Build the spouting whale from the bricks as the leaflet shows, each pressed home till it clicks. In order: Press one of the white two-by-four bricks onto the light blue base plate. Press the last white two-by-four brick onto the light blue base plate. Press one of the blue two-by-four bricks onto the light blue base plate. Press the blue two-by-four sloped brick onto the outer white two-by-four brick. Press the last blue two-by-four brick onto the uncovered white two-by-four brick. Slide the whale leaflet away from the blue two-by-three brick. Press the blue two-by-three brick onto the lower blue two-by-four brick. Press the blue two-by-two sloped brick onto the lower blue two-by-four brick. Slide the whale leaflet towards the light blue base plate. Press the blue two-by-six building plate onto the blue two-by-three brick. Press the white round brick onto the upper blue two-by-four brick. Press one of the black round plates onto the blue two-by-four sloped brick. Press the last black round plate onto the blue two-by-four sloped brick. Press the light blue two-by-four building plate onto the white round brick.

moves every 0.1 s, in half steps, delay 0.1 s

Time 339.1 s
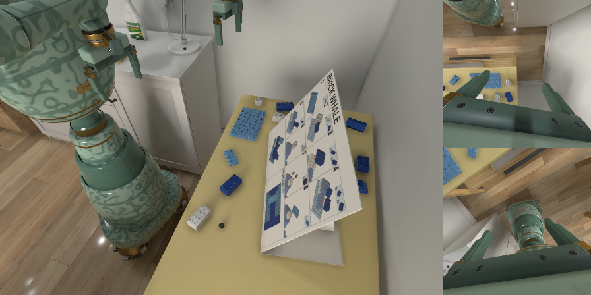C547 R425595397499600500442500419110e402533329 L501603476499600500558500581110e459531533

hold
L494502485
L487504462
L476510432
L469514405500498500500
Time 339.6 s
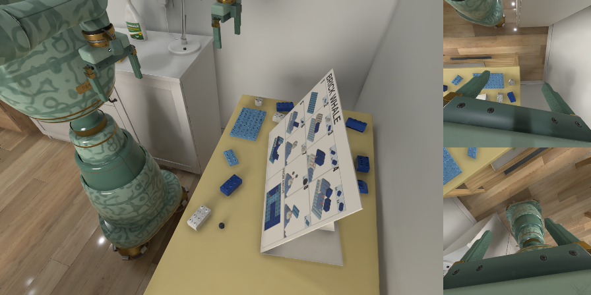C547 R425595397499600500442500419110e402533329 L499603470499600500558500581110e460537532

L465516389
L463516383
L463516383
L464514385498500501500
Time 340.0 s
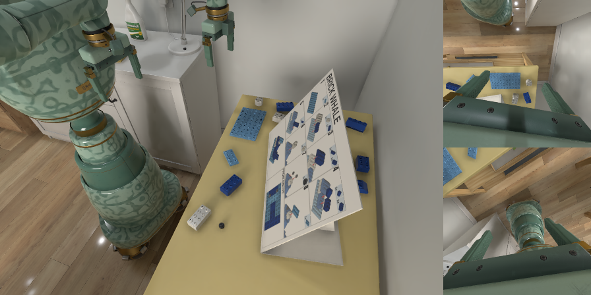C547 R425595397499600500442499419110e402533329 L491607443500600501558499581110e469562512

R498498501 L466514395
L470512411e516534419
L477508430e509526434
L482506449e505516453
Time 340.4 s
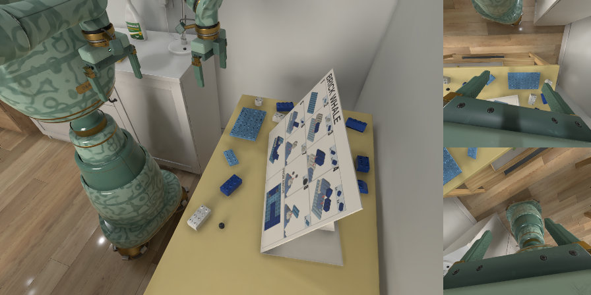C547 R425595397499600500442500419110e402533329 L485609425500600500558500581110e473568497

L488504470e504510471
L496502489
hold
hold
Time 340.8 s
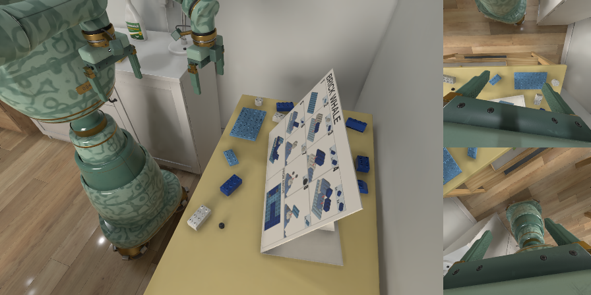C547 R425595397499600500442500419110e402533329 L484610419500600500558500581110e474570490

L498498501
hold
hold
hold
L498498501
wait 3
B501501497
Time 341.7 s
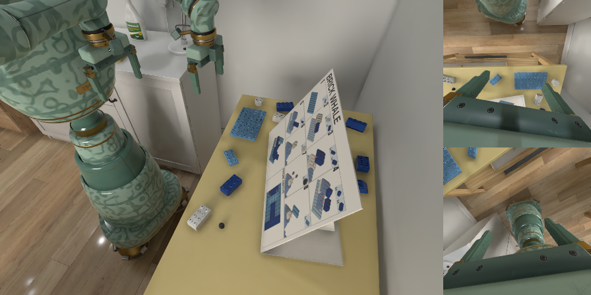C547 R425595397499600500442500419110e402533329 L483610419500600500558500581110e474570490

B504505488
B509510475
B514515462
B517519452
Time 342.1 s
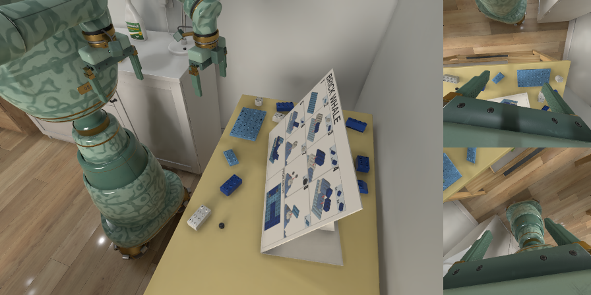C547 R427595395499600500438500422110e401533328 L486610414500600500562500578110e479570486

B521522443
B524525435
B526527429
B527528425
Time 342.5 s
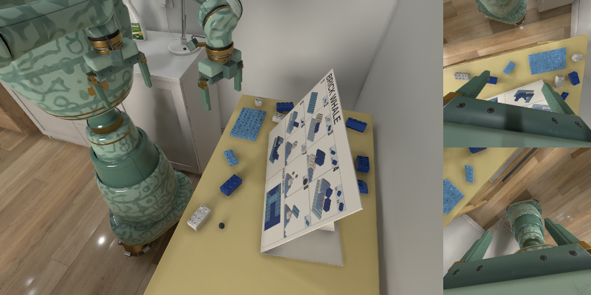C547 R434595385499600500423500436110e394533325 L496610391500600500577500563110e505570462

B528529423
B528529425
B527528428
B525526431
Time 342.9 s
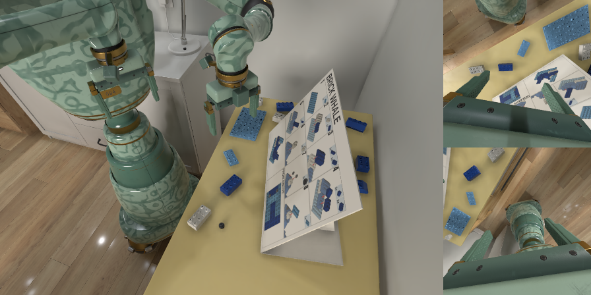C547 R439595372499600501410500456110e386533323 L501610364500600500590500544110e526570431

B523523438
L497498500 B519521447
B516517456
B511513468
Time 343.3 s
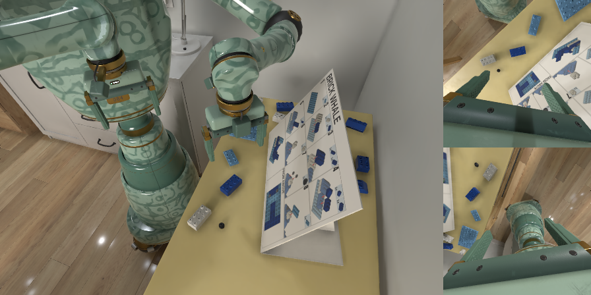C547 R441595363499600501405500470110e382533323 L500610346500600500595500530110e534570411

B507508480
B503503491
hold
hold
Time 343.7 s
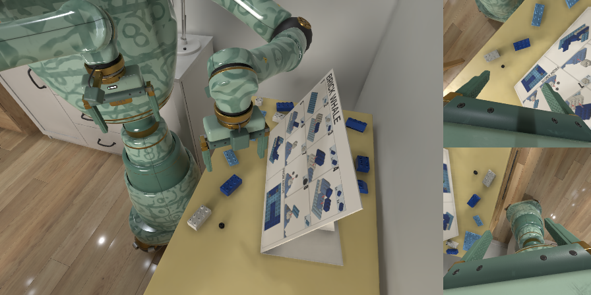C547 R441595360499600501403500475110e379533323 L499610340500600500597500525110e538570400

hold
hold
hold
hold
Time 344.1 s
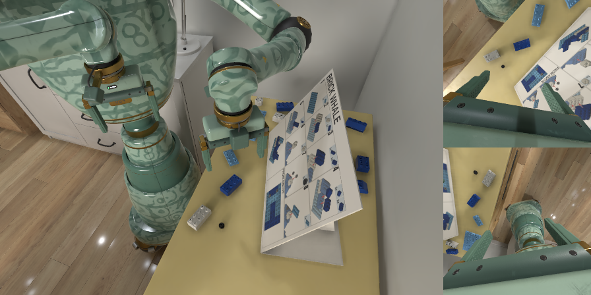C547 R441595360499600501403500475110e379533323 L499610340500600500597500525110e538570400

E502501
E518507
E548517
E582529
E607537
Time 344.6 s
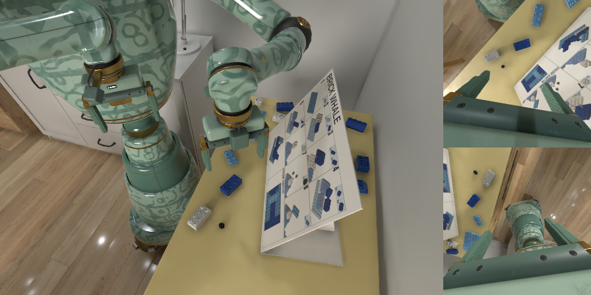C547 R441595360499600501403500475110e379533323 L499610340500600500597500525110e538570400

E617541
E607538
E579528
hold
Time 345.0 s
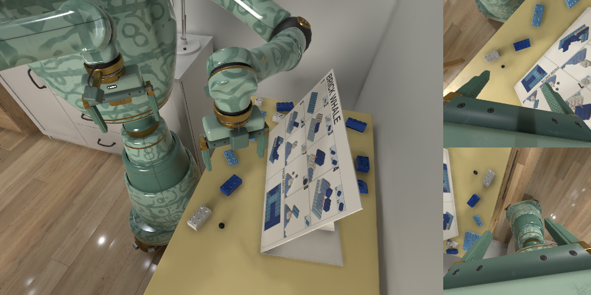C547 R441595360499600501403500475110e379533323 L499610340500600500597500525110e538570400

hold
hold
hold
hold
hold
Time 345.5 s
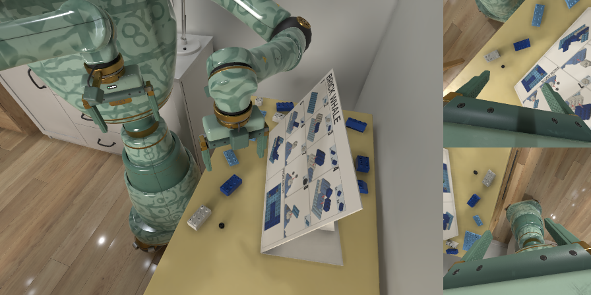C547 R441595360499600501403500475110e379533323 L499610340500600500597500525110e538570400

hold
L484522498500490500482
L467546492500478500500
L449572486500464500500
L435592483500454500500e438562486
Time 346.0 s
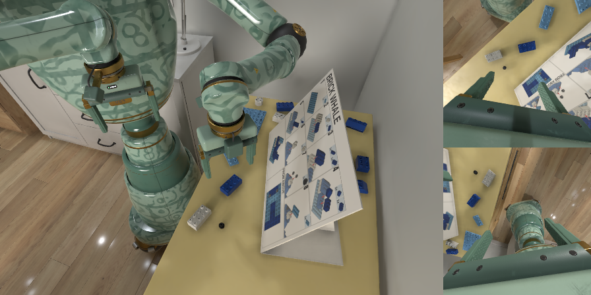C547 R441595360499600501403500475110e379533323 L495617338500600500593500536092e535573399

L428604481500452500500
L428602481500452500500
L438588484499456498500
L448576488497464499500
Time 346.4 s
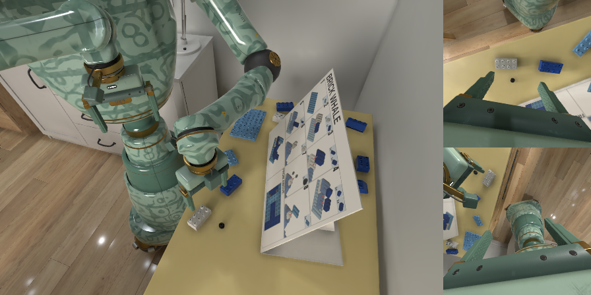C547 R441595360499600501403500475110e379533323 L480639334500600501575499566092e520586396

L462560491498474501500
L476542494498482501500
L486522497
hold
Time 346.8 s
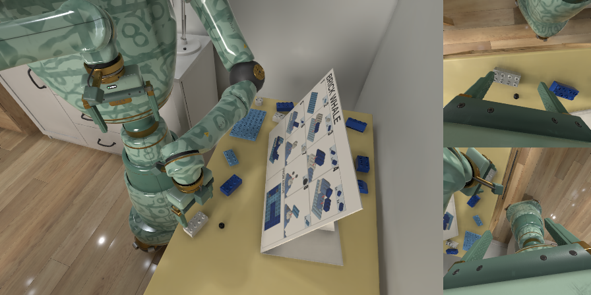C547 R441595360499600501403500475110e379533323 L472650332500600501562500579092e511592394

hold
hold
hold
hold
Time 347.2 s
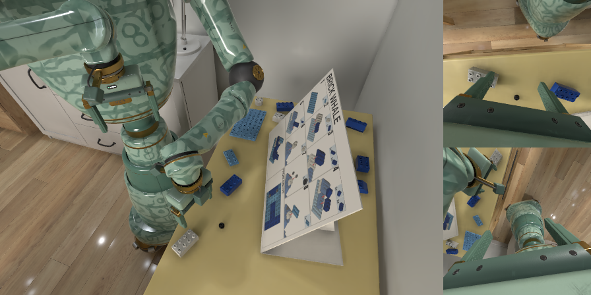C547 R441595360499600501403500475110e379533323 L472650332500600500562500579092e510592394

L494496485
L486492465500504500500
L475492443500508500500
L470496428500510500500
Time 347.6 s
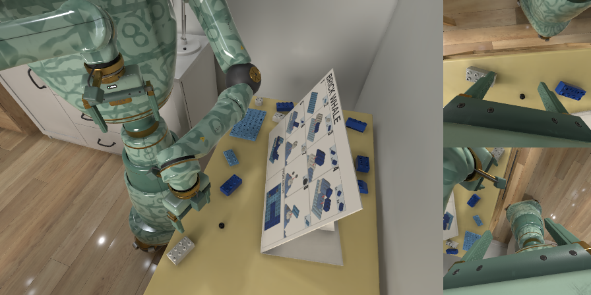C547 R441595360499600501403500475110e379533323 L470649327500600500563500578092e508592391

L470500430500510500500
L475502441499508498500
L482504455497506499500
L488506468498504501500
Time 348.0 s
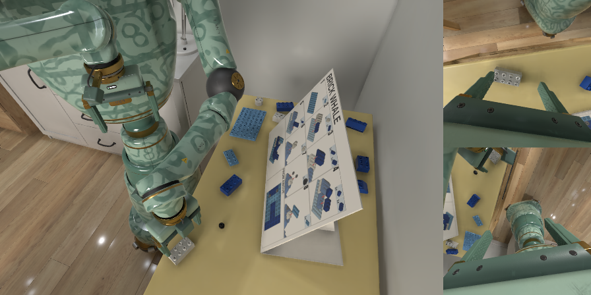C547 R441595360499600501403500475110e379533323 L464650312500600501568499573092e495586377

L493504483
hold
hold
hold
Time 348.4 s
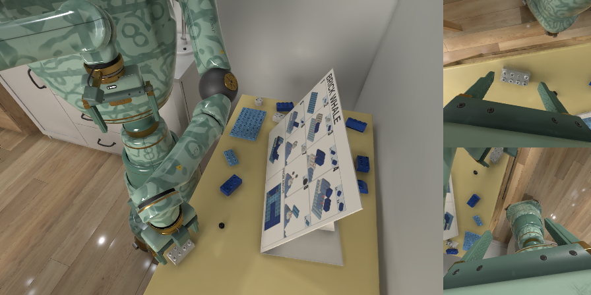C547 R441595360499600501403500475110e379533323 L463650309500600500569500572092e493585375

L499506498500502500500
L498516494
L498520494
L499522498
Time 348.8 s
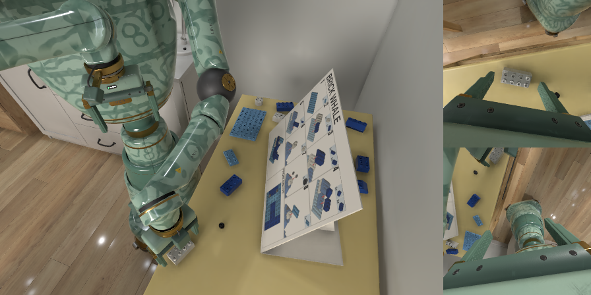C547 R441595360499600501403500475110e379533323 L463653309500600500570500572092e491585375

L500518500
L500512500497500499460
L500506500497500499460
L499502503500500500460
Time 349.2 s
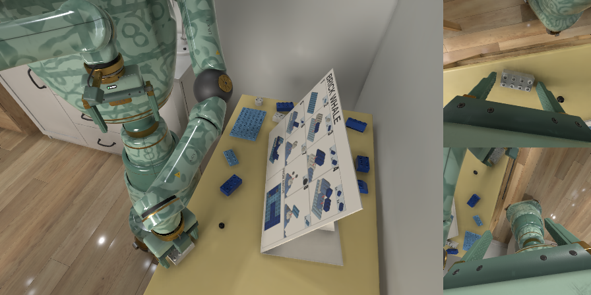C547 R441595360499600501403500475110e379533323 L463656308500600500570500572068e489585374

L501500502500500500490
L501496502500500500490
L504478509500502500490
L509458522500508500500
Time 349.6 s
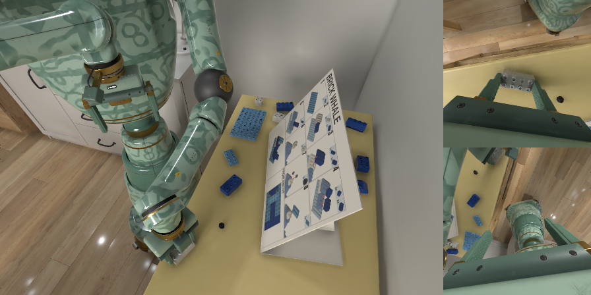C547 R441595360499600501403500475110e379533323 L463656309500600500570500572062e490585375

L525460559500520500500
L541474593502532499500
L551488613503538501500
L552496615503538501500
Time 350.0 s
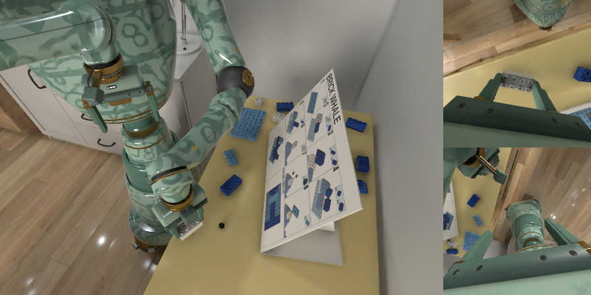C547 R441595360499600501403500475110e379533323 L471649327500600499583501555062e508591390

L551498618502538499500
L550498616502538499500
L550500616502540499500
L550500616502540499500
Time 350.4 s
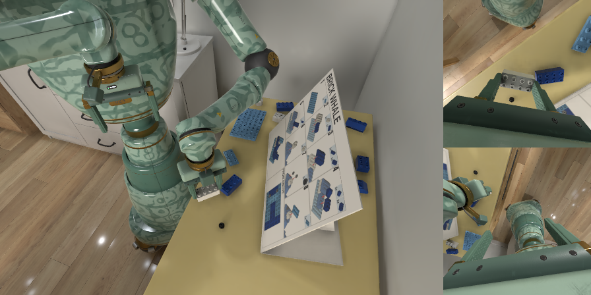C547 R441595360499600501403500475110e379533323 L480648348500600499594500533062e521590405

L550500616502540499500
L551500618502540499500
L551500618500540500500
L552500615500540500500
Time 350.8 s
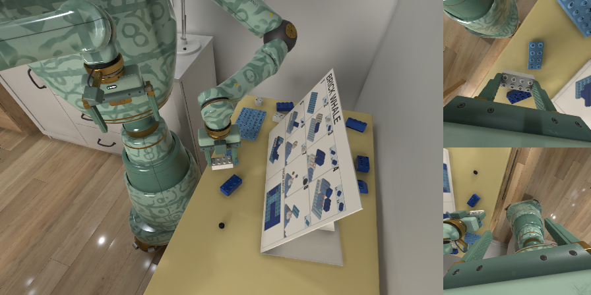C547 R441595360499600501403500475110e379533323 L492649377500600499600500500062e539577431

L551498613502540499500
L548500612502538499500
L541502600500534500500
L535506583500528500500
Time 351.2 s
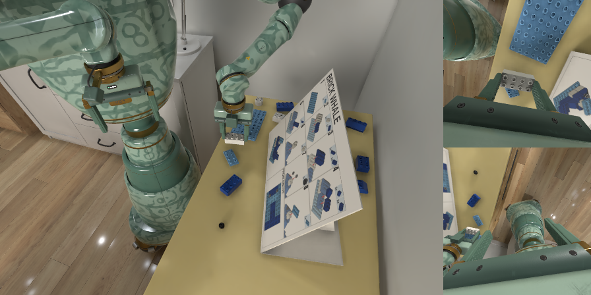C547 R441595360499600501403500475110e379533323 L502649398500600500597500475062e547562442

L525512559500520500500
L517516538502514499500
L509512518
L502504506
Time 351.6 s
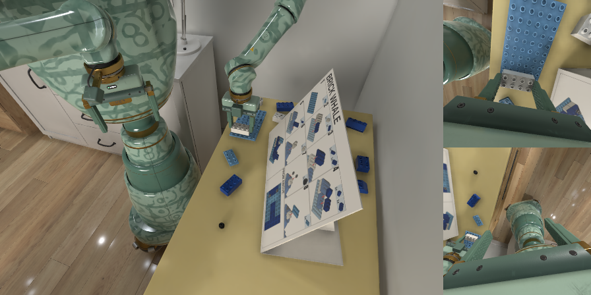C547 R441595360499600501403500475110e379533323 L507652410500600500592500462062e550552447

hold
hold
L506510498500498500500
L511520496
L507516497498498501500
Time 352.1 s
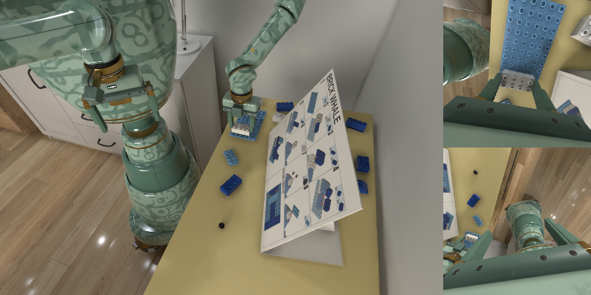C547 R441595360499600501403500475110e379533323 L507653410500600500593500462062e550552447

L502508499
L500508500
L500514500
L500518500
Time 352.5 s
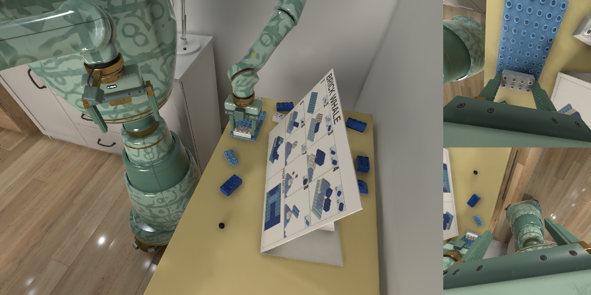C547 R441595360499600501403500475110e379533323 L508655409500600500593500463062e550553447

L500522500
L500520500
hold
hold
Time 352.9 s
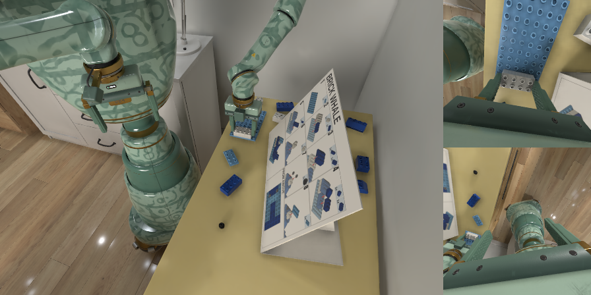C547 R440595360500600501403500475110e379533323 L508656409500600500593500463062e549554447

L500508500
L500500500
hold
L498498501500500500516
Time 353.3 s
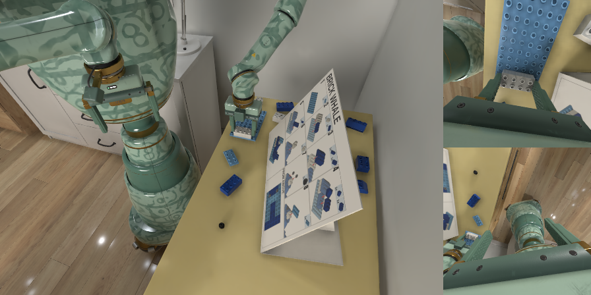C547 R441595360499600501403500475110e379533323 L509656409500600500593500463062e549554447

hold
hold
L500500500
L501496502
L503476507
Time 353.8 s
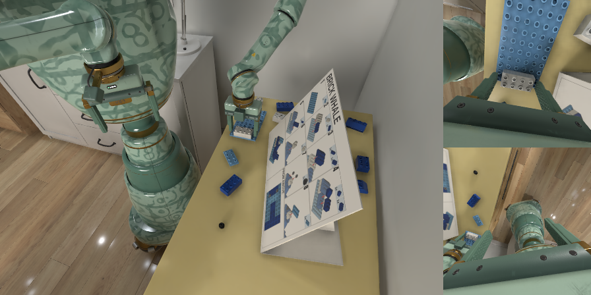C547 R441595360499600501403500475110e379533323 L508656409500600500593500463078e549554447

L508456520500504500505
L533460556500510500500
L560476588500514500500
L589488583500518500500
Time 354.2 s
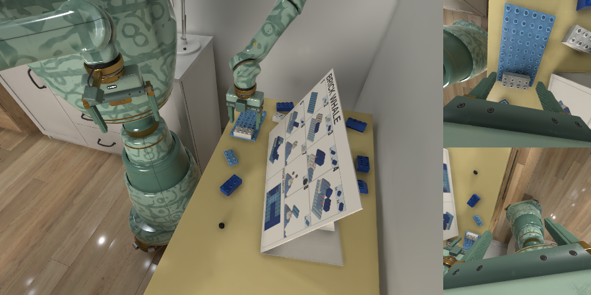C547 R441595360499600501403500475110e379533323 L512649415500600500592500460083e552543447

L606496555500518500500
L608504522500516500500
L594510498500512500500
L568516486500508500500
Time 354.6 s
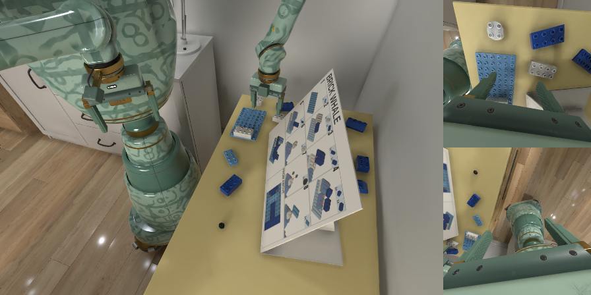C547 R441595360499600501403500475110e379533323 L535649427500600500586500448083e553525444

L542518488
L519512493
hold
hold
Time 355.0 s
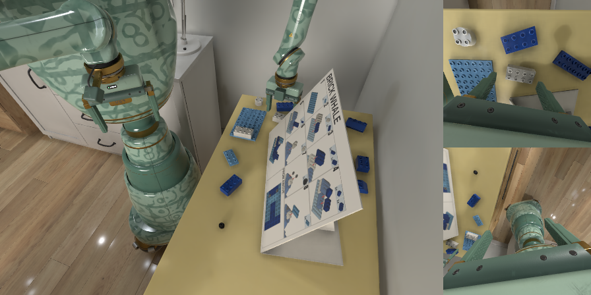C547 R441595360499600501403500475110e379533323 L543652426499600500584501446083e554527444

hold
L507506502499498498500
L513514506499496498500
L510522505
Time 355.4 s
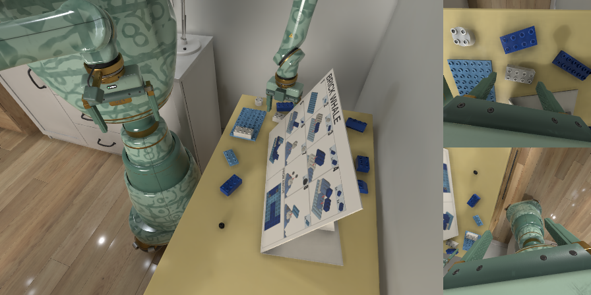C547 R441595360499600501403500475110e379533323 L544652425500600500585500447083e554528444

L503524501
L500518500
L500512500
hold
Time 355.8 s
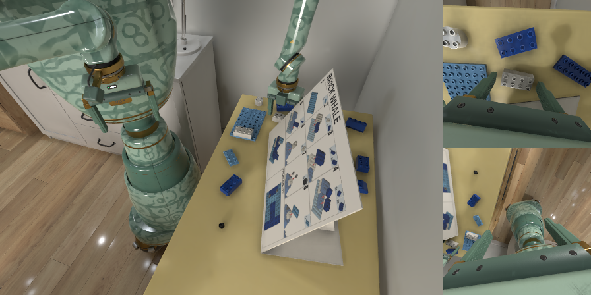C547 R441595360499600501403500475110e379533323 L545657426500600500585500448083e553532445

hold
L498498501500500500460
L498500501500500500460
L500500500500500500460
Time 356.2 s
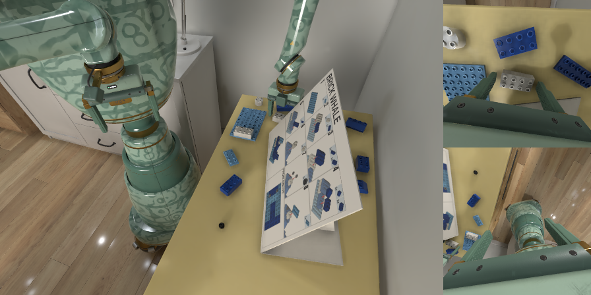C547 R441595360499600501403500475110e379533323 L545658426500600500585500448083e553533446

L500500500500500500490
L498496501500500500490
L496476500500498500490
L488454496
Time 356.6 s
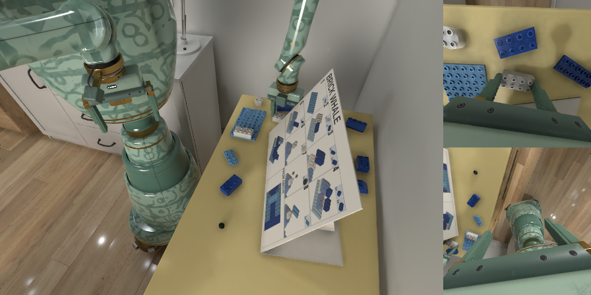C547 R441595360499600501403500475110e379533323 L545658426500600500585500448062e553533446

L457446489501494502500
L424450481501490502500
L402468476500486500500
L395488473500484500500
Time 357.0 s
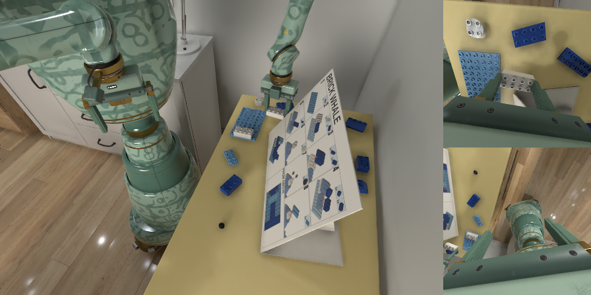C547 R441595360499600501403500475110e379533323 L536647423500600500588500452062e553524444

L404502473501486502500
L421510480501488502500
L443516486500490500500
L466518490
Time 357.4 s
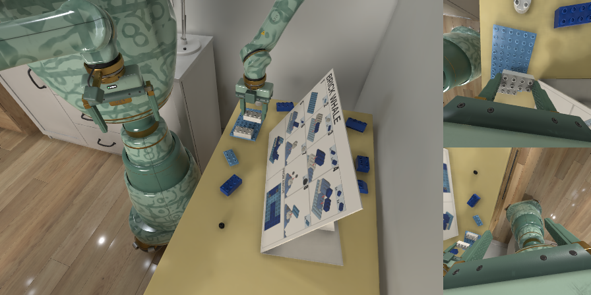C547 R441595360499600501403500475110e379533323 L514647418500600500592500462062e553539447

L483512496
L496504500
hold
hold
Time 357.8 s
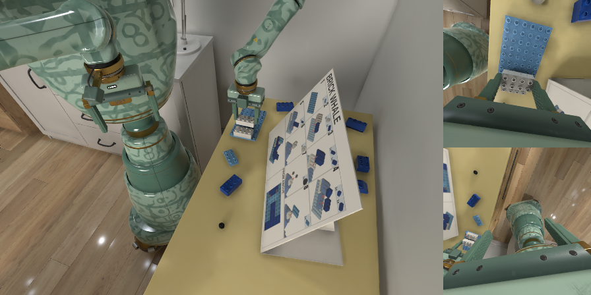C547 R441595360499600501403500475110e379533323 L511649417500600500593500463062e552542448

L501512504500498500500
L503522507
L501522504
L500518500
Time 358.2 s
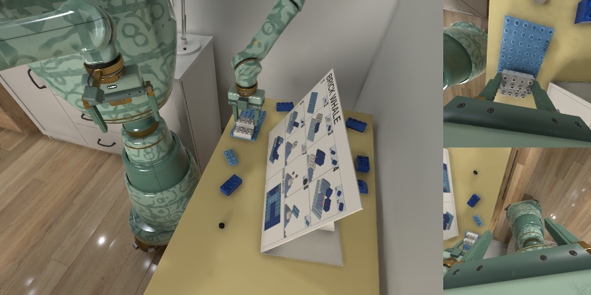C547 R441595360499600501403500475110e379533323 L512652417500600500593500464062e552544448

L499512496
L499508498
L499506498
L498504501
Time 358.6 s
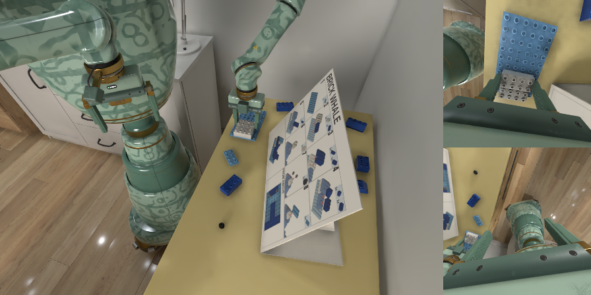C547 R441595360499600501403500475110e379533323 L512655417500600500593500464062e551547448

L500508500
L500514500
L500518500
L500522500498500501500
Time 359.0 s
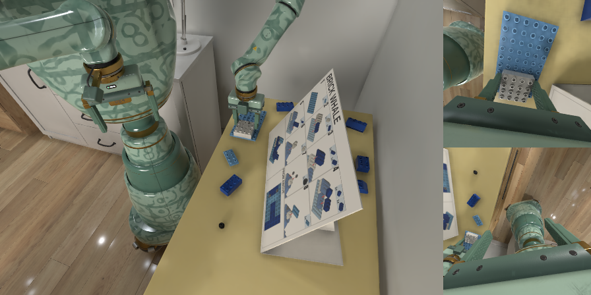C547 R440595360499600501403500475110e379533323 L511656417500600500593500464062e551548449

L500520500
hold
hold
L500510500
L498502501
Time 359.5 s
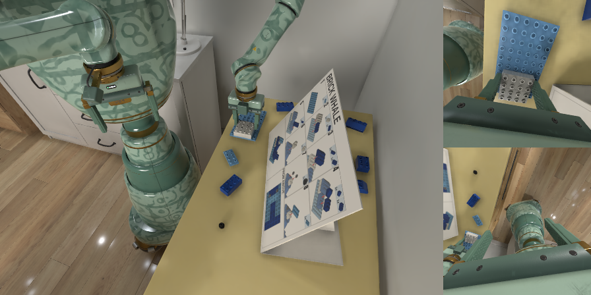C547 R440595360499600501403500475110e379533323 L511656417500600499593499464062e550548449

L498500501
L498500501500500500516
hold
hold
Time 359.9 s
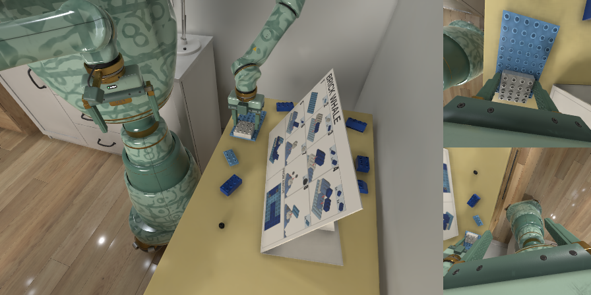C547 R441595360499600501403500475110e379533323 L511656417500600499593499464078e550549449

hold
L500494500
L503476503500504500500
L512460508500510500481
L535462523500532500500
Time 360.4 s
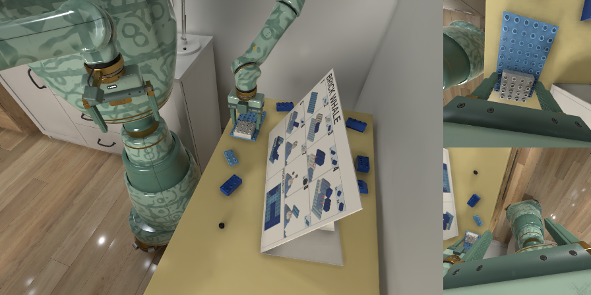C547 R441595360499600501403500475110e379533323 L512654417500600499593499463078e551546448

L558474537500554500500
L570486546500566500500
L572494547500566500500
L573498549502566499500
